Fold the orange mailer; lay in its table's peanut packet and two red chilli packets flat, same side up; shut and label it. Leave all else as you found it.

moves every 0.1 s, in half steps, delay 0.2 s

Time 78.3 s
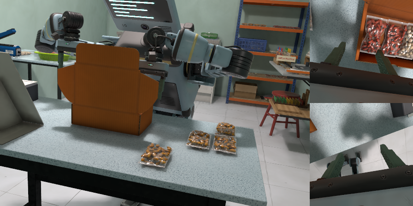C515 R409559580496600492408500538086e364534637 L505565520493598480405500531078e585530527

L614476530513508495500
L605478528513508495500
L566488518
hold
hold
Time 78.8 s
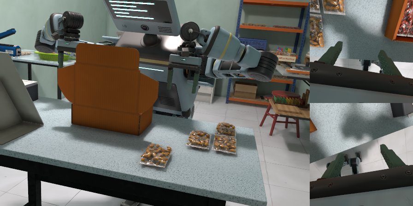C515 R409559580496600492408500538086e364534637 L533558527496599491408499538086e607532538

hold
L500500500502500499500
Le501494502 B497501504
B489505517
B479510533
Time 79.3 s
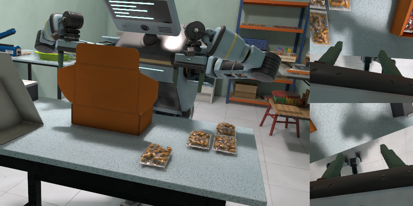C515 R409559580496600492408500538086e364534637 L534558528496600492408500538086e608531538

B473512541
B476511535
B487506519
hold
hold
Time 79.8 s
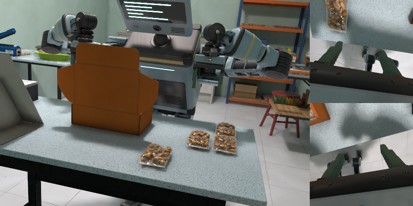C515 R427558577497600491404499528086e376534629 L558558540497600492404499528086e630531558

hold
hold
hold
hold
R500480463500470500491e509480481 L471486471493528512491
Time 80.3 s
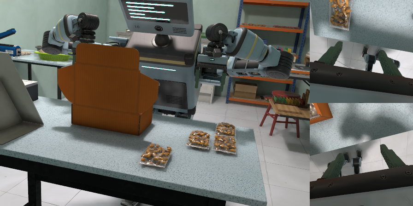C515 R427559577497600491404500528086e375534629 L557558539497600492404500528086e629531558

R500458427499440498482e521472458 L440470444488558522482
R499452411499428498500e527468449 L430464431484568525500
R497454411501428498492e532468445 L428464431483568528492
R498448413499428498500e537470441 L429460435483568528500
R498450413498428499491e543476438 L430462437483568528491
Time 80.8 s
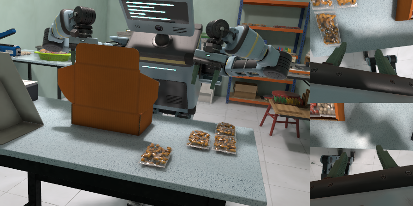C515 R426551562502600492401501486062e381527618 L545552528478597488423490563061e623532553

R498452413498428499500e550470436 L430462437483568528500
R498452413500428500491e558458442 L430462439483568528491
R497454416498432501500e566458439 L435464440483566528500
R497460416498436499500 L437472441484562525500
R494478421498446499500 L444482441489550520500
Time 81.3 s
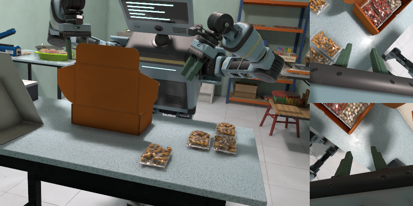C515 R425537539509600496431503427042e395518601 L526542511449586498480490597042e609534544

R491494426498460501500 L452494441493538512500
R489504434498470501497 L461502445496528507500
R492510450498480501500 L471508456497516503497
R492514465498488501500 L480512466498508501500
R494516471499492502500 L483512471498508501500
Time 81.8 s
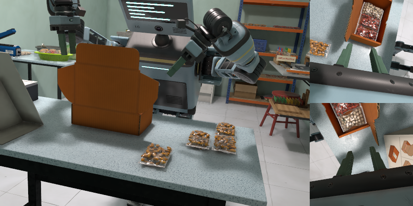C515 R423534519511599499466503406039e415514588 L513539495440579515520496598042e588534538

R493516469501494502500 L482512472498508501500
R494518471500494500496 L482512474500506500497
R498530480 L477522484500504500500
R501546489 L470536496
R501544496 L470538503
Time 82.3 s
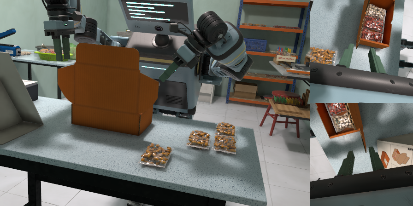C515 R422538512511599500473503404035e427515581 L508543488441578519526497596036e576532537

R501524498 L484520502
hold
R502498501
hold
hold
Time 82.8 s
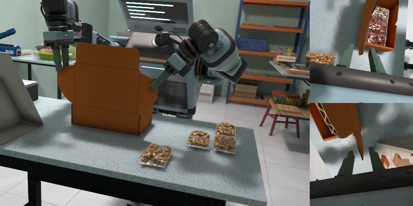C515 R422545511511599500473503404035e421519582 L504548488441579519527497596036e576535537

hold
R502514501496498501478 L493512504496500501478e515504500
R503526503494498502465 L484522511494500502464
R499522504e467508516 L488516508
Re490498507 L497506503
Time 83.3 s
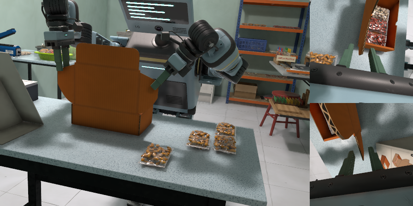C515 R422547511510599498474501403018e416522584 L503550489441579517527499596025e578537537

hold
R502500501500504500500 L501500502498496501500
R504500507498522501500 L500500508498478501500
R509500516496542501500 L499500517498458501500
R512500521496554499500 L499500525496446501500
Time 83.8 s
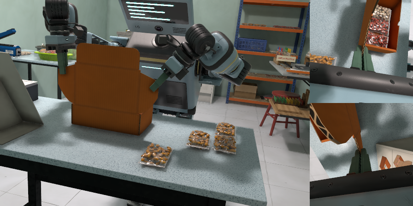C515 R423549511510599497470500404002e412522586 L502551490440579514523501597002e582538537

R517502522496562499500 L497502532496438501500
R521502523496568499500e466500526 L495502533497432503500
R523502523495572497500e471500523 L489502534497430503500
R526502519495572495500e478500519 L485504534497430505500
R528504517493572496500e484498515 L482506530497430505500e484486496
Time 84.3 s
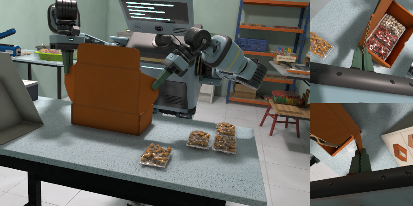C515 R426549517505599487424496435002e401523593 L502552497441577476467504594002e599539540

R530504516493572496500e489496512 L482506530495430505500
R531506514488572493500e489496512 L479508529492430509500
R531508514484570494500 L476510526489434513500
R529512515481564493500 L478512525485436515500
R526514518477554494500 L482514526484446515500
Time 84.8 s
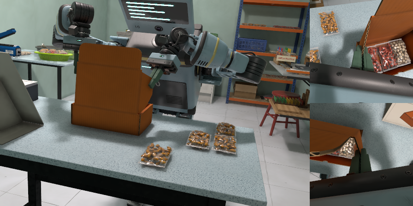C515 R433551522497597476400496498002e397523597 L497553505465570438415504552002e589535538

R519520522471534500500 L491520527475468515500
R513526523464512506500 L499526525466488512500
R507528525465502508500 L504528522465500510500e500518500
R505528524467498509500 L504528520467502507500
R504530522470496511500 L505528517467504507500
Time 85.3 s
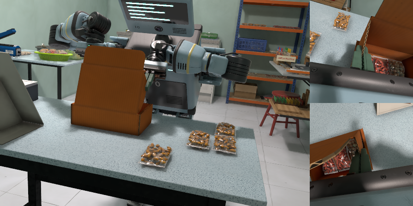C515 R439556527486586452405502531002e389526605 L495558512480547414402498522002e580538537

R505528517472496510500 L504528515471504506500
R503516512485496504500 L503516510484502502500
hold
hold
R502500499502500499500 L500502500500502500500
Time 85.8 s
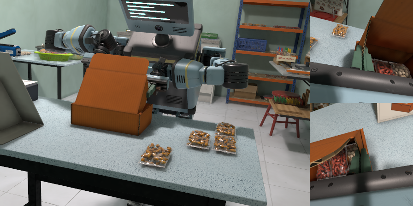C515 R439561532482571432404501528002e385530610 L496563515476524406403499524002e580543537

hold
hold
hold
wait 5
R502500499502500499516
hold
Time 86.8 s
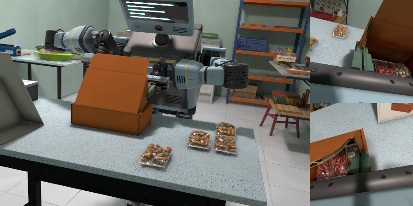C515 R439561532481571433404501528002e385530609 L496563515476524406403499525002e580543537

hold
hold
R501488510500498500504e498486507
R505464532
R504446549507490504507
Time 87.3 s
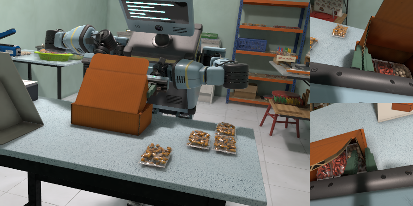C515 R440560533482572433404501527022e385529610 L496563515476524406403499525002e580543536

R496442551525470514500
R489444547540454522507
R485444542546448524500
R486446531546444522508
R494446514543440519500
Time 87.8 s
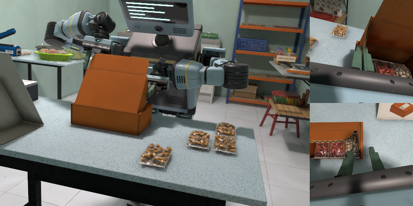C515 R439545545489585448401485496036e384521616 L496563515475524406403499525002e580543536

R505446495537438512511e533466470
R515446473530434504500
R523448458527432499510
R531454447526430497500
R539464441522436496503
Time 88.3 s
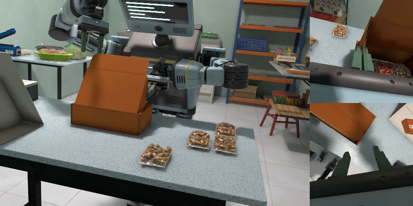C515 R441530542504597476424488437065e393513606 L496563515475524406403499525002e580543536

R551480438513448496500
R560500435508460498500
R572520432504470499500e585496449
R580532429499474498500
R580536431498476499500
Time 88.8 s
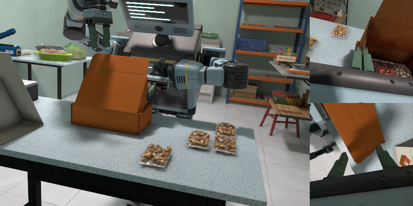C515 R455527526515599494460501408068e416511588 L496563515475524406403499525002e580543536

R571538449498480499500
R550538486499488498500
R526540518
R511544532504500499500
R509550531508498498500e464526504
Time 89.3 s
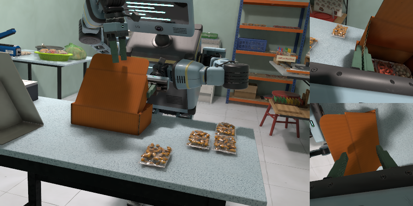C515 R471537518517598497475501403068e428515581 L496563515475524406403499525002e580543536

R506560521510498497500 L499500498
R503564510510498497500
R499564496508498498500
R498544492
R500500500499502502500
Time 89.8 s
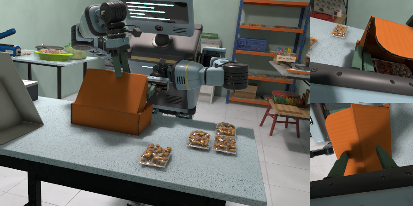C515 R473550522520598505476509403068e423523580 L496564516475523406403499525002e580543536

R500470508493502504500 L500498500502500499516
R502476506
hold
R499502498
L503498510500500500504
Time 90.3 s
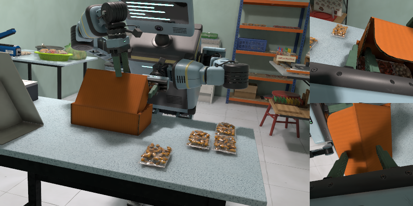C515 R473548523518598503476507403068e422522581 L496563515475524406403499525018e580543537

L512488536500498500500e490490501
L522484548509504493506e507480502
L532486530527520480500e560468508
L540490509543534467506e607458517
L545490497550540463500
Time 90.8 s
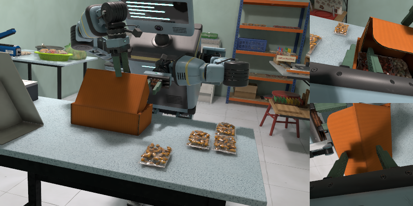C515 R473548523519598502476507403068e422522581 L500561523472534410405503531028e585539537

L541492492554542462506
L535496490554542462500
L522498490546546464503
L507502488531558470500
L495508483518568476500
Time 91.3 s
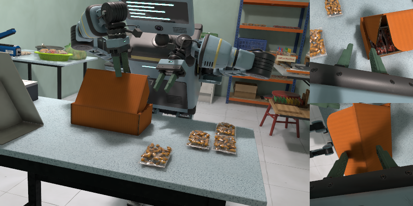C515 R473548523518598502475507403068e422522581 L510559521464579451428510569043e605531543

L483516478513572480500
L475520478513572480506
L473520479512572478500
L474524481511568480500
L475530484508560485500e439506484
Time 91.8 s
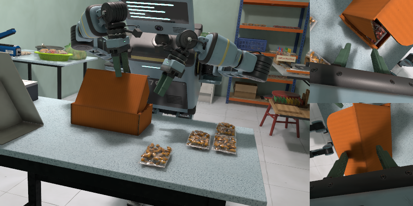C515 R473548523518598502475507403068e422522581 L506563516463592489487507599049e598534540

L476538490507546490500
L478542496505530495500
L484544501501516498500
L492540500500506500500
L498532501
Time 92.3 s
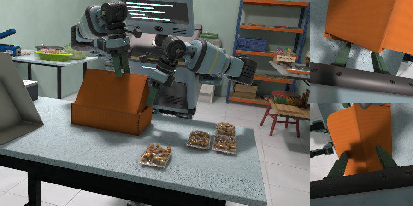C515 R473548523518598502475507403068e422522581 L500573513470595508525500597049e586539537

L500518500
hold
hold
R498522501e488506503
R497540503500502500503e479514506
R495550497
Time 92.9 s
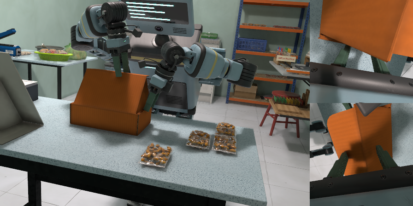C515 R473547523518598502475507403068e422522581 L500575514469595508526500597049e586540537

R494550493498502501500
R493550491490502503500
R493548491481504506494
R493544496469506509500
R494542502462508511500
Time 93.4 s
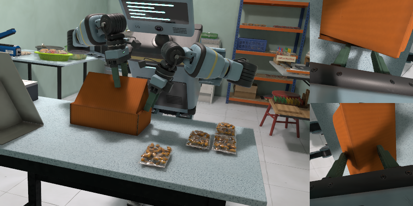C515 R472558523518598500474505404071e418527581 L500575514469595508526500597049e586540537

R497538505462508511500
R498536509467506509512
R501528510e479500514
R504520513496500501526e491498507
R508512514506500498500
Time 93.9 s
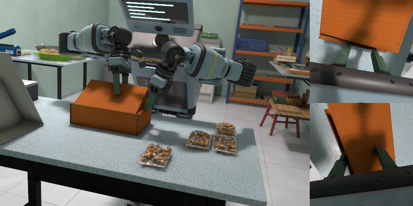C515 R472569525509594467469471409076e406531587 L500575514469595508526500597049e586540537

R511508518512498497500 L504512501
R510524520516498498500 L518484505503494495500
R507542517514498498500 L534456509503488495486
R503548512510498497500 L539438512495490497500
R504542507 L539444514486496496473e541462513
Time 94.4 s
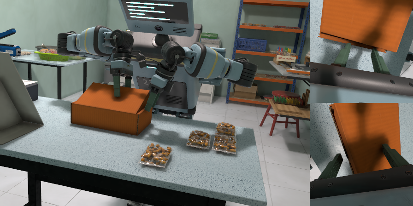C515 R474573529510596473470477407095e406533587 L502572514470595509523498597049e588538538

R504528505506498498500 L538456516480500495500
L535464515478502496479
L535468513478502496500
L532470511480502495500
L519482507487502498500
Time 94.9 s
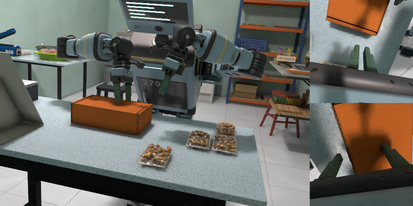C515 R474577530510596474470478407096e405535587 L512559519473596493521513597000e599530541

R503520503 L505496503
hold
hold
hold
hold
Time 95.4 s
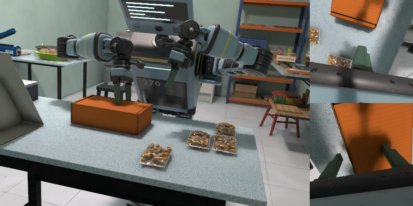C515 R474577530510596474470478407096e405535587 L516556520474596486522520595000e601529542

L499502496
hold
L499502496
hold
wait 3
R502494506
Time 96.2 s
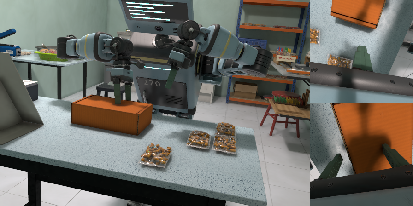C515 R474577530510596474470478407096e405535587 L516556520474596486522520595000e601529542

R498468507508500498483
R475446515502510501500e488466516
R452440528497522505465e471458531
R436442537492530509500e460458543
R426444540493532510475
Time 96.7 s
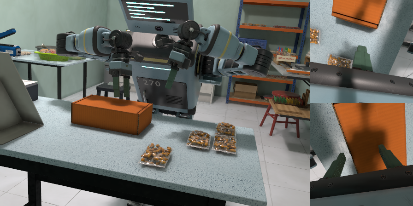C515 R469568533507596474463478410065e403529590 L516556520474596486522520595000e601529542

R425440542493532510500
R431446541493530510500
R455466525495520505500
hold
hold
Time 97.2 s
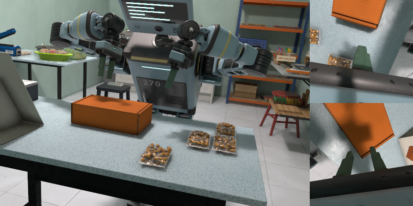C515 R452554543492594467443468424040e393521602 L516556520474596486522520595000e601529542

R500500500501500502500
R500500500
hold
hold
L501500502
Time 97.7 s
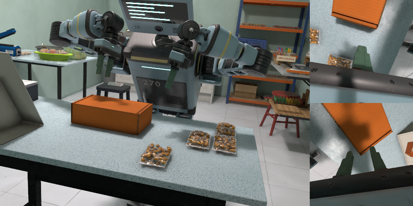C515 R451554543491594467443468424040e394521602 L516556520474596486522520595000e601529542

hold
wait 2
B498500495
B493499481
B486499462
R499500503 B481499449
